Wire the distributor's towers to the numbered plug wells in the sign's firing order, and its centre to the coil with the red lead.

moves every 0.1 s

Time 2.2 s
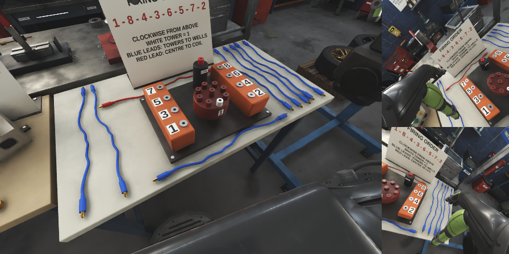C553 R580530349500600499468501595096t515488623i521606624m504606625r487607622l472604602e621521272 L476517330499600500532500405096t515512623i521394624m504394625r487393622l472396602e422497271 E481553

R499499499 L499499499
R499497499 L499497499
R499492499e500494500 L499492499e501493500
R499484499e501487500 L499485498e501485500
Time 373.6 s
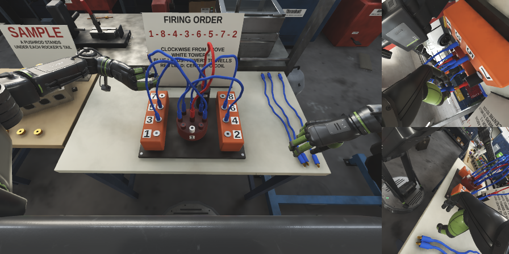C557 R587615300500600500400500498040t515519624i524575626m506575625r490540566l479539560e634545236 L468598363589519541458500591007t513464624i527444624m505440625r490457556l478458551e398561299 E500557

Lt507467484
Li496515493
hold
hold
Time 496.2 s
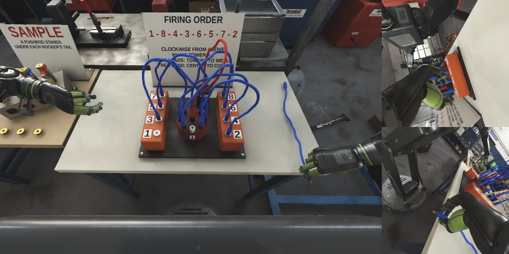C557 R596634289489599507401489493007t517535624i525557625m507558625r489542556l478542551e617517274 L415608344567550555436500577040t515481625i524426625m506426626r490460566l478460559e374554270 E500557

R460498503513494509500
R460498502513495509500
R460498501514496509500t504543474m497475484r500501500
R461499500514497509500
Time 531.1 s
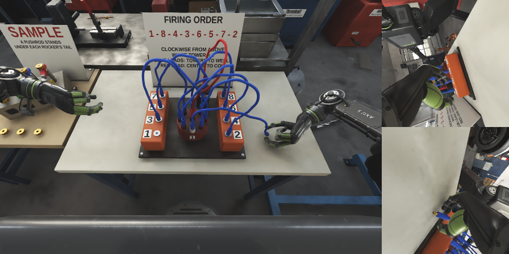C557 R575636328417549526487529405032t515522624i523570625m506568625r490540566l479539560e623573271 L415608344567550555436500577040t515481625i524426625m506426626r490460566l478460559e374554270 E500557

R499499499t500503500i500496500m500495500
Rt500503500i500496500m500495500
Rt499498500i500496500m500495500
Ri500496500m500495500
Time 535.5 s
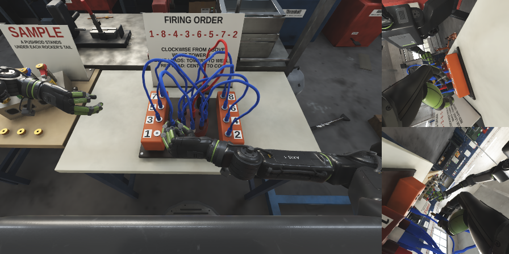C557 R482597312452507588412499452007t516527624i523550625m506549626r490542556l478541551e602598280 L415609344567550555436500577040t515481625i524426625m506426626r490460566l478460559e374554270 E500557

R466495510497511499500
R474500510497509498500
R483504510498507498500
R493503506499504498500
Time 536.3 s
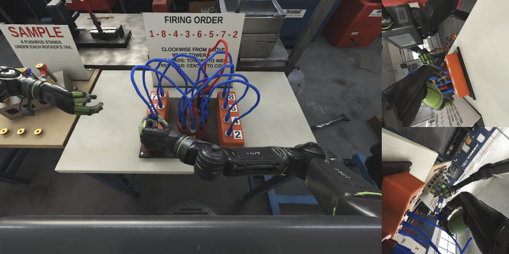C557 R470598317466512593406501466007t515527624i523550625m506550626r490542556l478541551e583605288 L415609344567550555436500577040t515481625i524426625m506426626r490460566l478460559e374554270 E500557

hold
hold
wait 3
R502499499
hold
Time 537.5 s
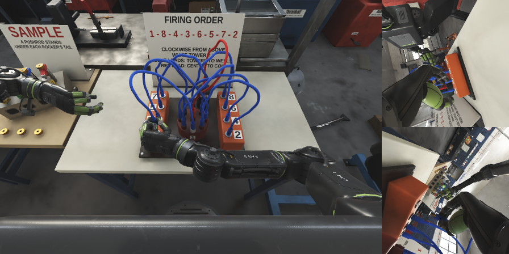C557 R469603317467513593406500466007t515527624i523550625m507550626r490542556l478541551e583608284 L415609344567550555436500577040t515481625i524426625m506426626r490460566l478460559e374554270 E500557

R497523498500500501500
R499516499
R501510499
R502507499
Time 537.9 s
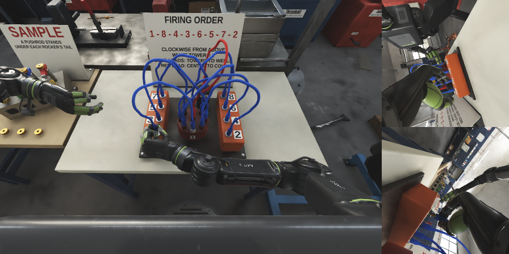C557 R468611317467512593406499466007t515527624i523550625m507550626r490542556l478541551e582612279 L415609344567550555436500577040t515481625i524426625m506426626r490460566l478460559e374554270 E500557

R502506499
R503507500
R505509501
R506509501
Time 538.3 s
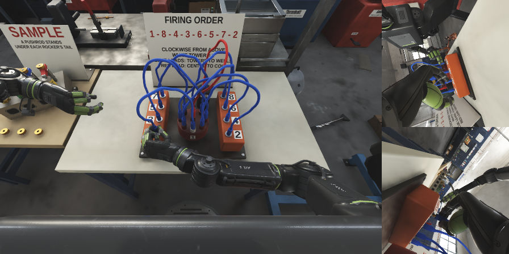C557 R468613317466511593406498466007t514527624i523550625m507550626r490542556l478541551e583613277 L415609344567550555436500577040t515481625i524426625m506426626r490460566l478460559e374554270 E500557

Rt506547475
hold
hold
hold
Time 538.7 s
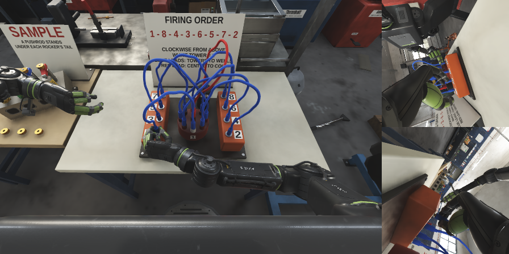C557 R469614317466511593406498466007t515527624i523550625m507550626r490542556l478541551e584614277 L416609345567550555436500577040t515481625i524426625m506426626r490460566l478460559e375554271 E500557

hold
hold
hold
R505508501
R506512502
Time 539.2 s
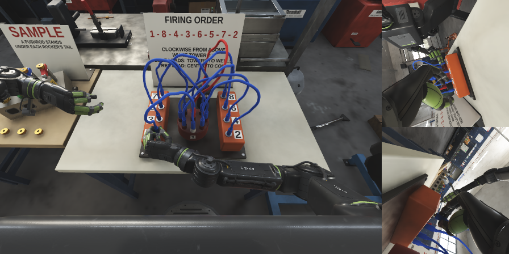C557 R469614317466511593406498466007t515527624i523550625m507550626r490542556l478541551e584614276 L416609345567550555436500577040t515481625i524426625m506426626r490460566l478460559e375554271 E500557

R508515503
R509518504t507548474m496475482
R509522505
R510524506
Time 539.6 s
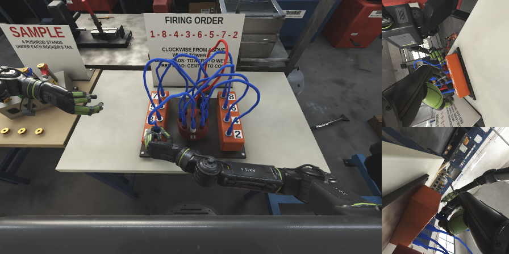C557 R469615318465509593406497465007t514528624i523551626m506550626r490542556l478541551e585615275 L416609345567550555436500577040t515481625i524426625m506426626r490460566l478460559e375554271 E500557

R511524506
R512520506496502497500
R511519506495502497500
R509519505495502496500
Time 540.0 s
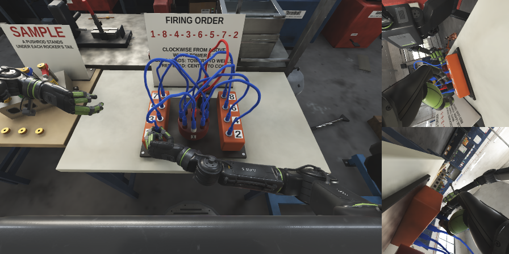C557 R470616319464510593407497464007t514530624i524552626m507552627r490542556l478541551e586614275 L416609345567550555436500577040t515481625i524426625m506426626r490460566l478460559e375554272 E500557

R508520504
R507519504498503497500
R506514502
R505507501497502498500
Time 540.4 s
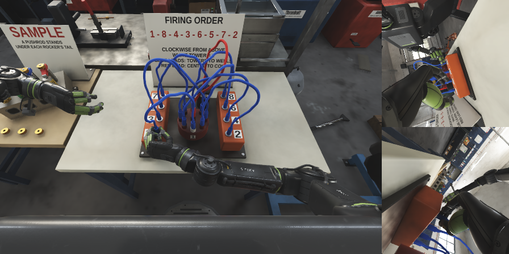C557 R469616318465510593406498465007t514529624i524552626m507552627r490542556l478541551e584615275 L416608345567550555436500577040t515481625i524426625m506426626r490460566l478460559e375554271 E500557

R503501500
R502496499
R502496498
hold
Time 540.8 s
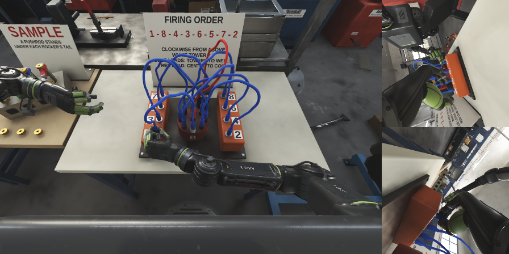C557 R469615317466513593406498466007t517529624i524552626m507551627r490542556l478541551e584613276 L416609344567550555436500577040t515481625i524426625m506426626r490460566l478460559e375554270 E500557

hold
hold
R502499499t503538483i494481491m497479487
Rt500514496i498493497m499492496
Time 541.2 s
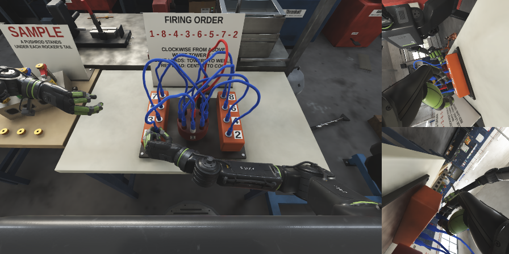C557 R469615317466512593406498466008t517529624i525552626m507551627r490542556l478541551e584614276 L415609344567550555436500577040t515481625i524426625m506426626r490460566l478460559e374554270 E500557

R502499498t500499500i500501500m500501500
Rt500497500i500503500m500503500
R502498496t500496500i500505500m500505500
R503498494t499487500i499522500m499521499r500500503l500499502
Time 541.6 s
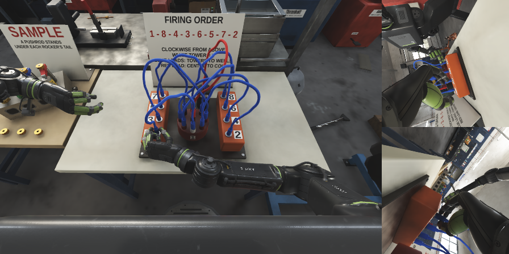C557 R469615316466513593406498466016t517525624i525556626m507556627r490542556l478541551e584614276 L415609344567550555436500577040t515481625i524426625m506426626r490460566l478460559e374554270 E500557

R503497493t499484500i500522499m499525497r500499504l500498505
R504497491t499491500i499518499m499519498r500500505l500499504
R506496486t499500500i499506499m500507499r500499504
R508494480r500500504l500500502
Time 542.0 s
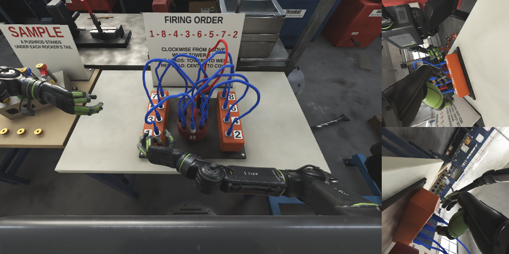C557 R471613312466513593406498466047t515515624i524577625m506577625r490541562l478540556e585614274 L415609344567550555436500577040t515481625i524426625m506426626r490460566l478460559e374554270 E500557

R513493474500498500500r500500502
R517493470500496500500t500502500r500500502
R522492469500493500500r500500502l500500502e528489492
R526492469500490500500e535482493
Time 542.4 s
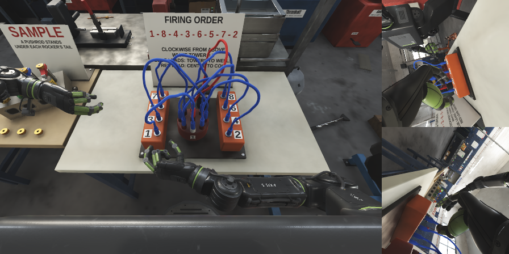C557 R479610299459513590409498459044t515517624i524576625m507577625r490541564l478540558e594612269 L415609344567550555436500577040t515481625i524426625m506426626r490460566l478460559e374554270 E500557

R528493473500489500500r500499501e539476492
R527494478500488500500r500499501l501500501
R523495483501489500500
R519496487500491500500
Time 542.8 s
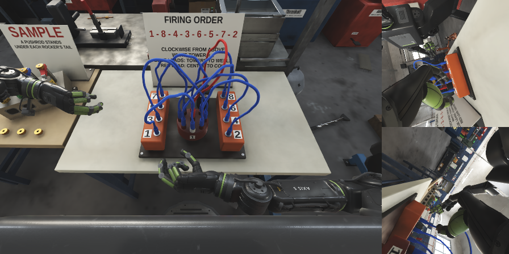C557 R489608290444513582417499444044t515517624i524576625m507577625r490540566l479540559e610601265 L415608344567550555436500577040t515481625i524426625m506426626r490460566l478460559e374554270 E500557

R513497492500494500500l500499501
R509498495500496500500
hold
R502499499
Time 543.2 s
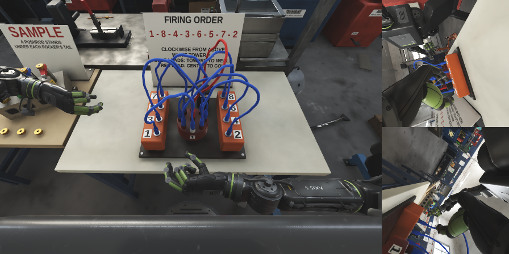C557 R492608288440513579420499440044t515517624i524576625m507577625r490540566l478539560e615596263 L415609344567550555436500577040t515481625i524426625m506426626r490460566l478460559e374554270 E500557

hold
hold
hold
hold
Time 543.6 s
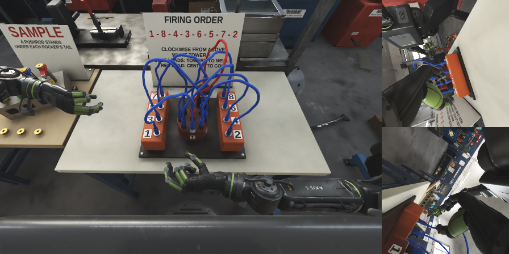C557 R492608288440513579420499440044t515517624i524576625m507577625r490540566l478539560e615596263 L415609344567550555436500577040t515481625i524426625m506426626r490460566l478460559e374554270 E500557

hold
hold
hold
hold
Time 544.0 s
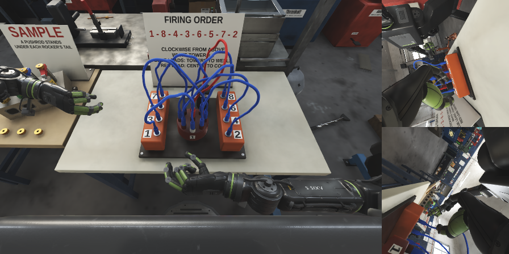C557 R492608288440513579420499440044t515517624i524576625m507577625r490540566l478539560e615596263 L415609344567550555436500577040t515481625i524426625m506426626r490460566l478460559e374554270 E500557

done
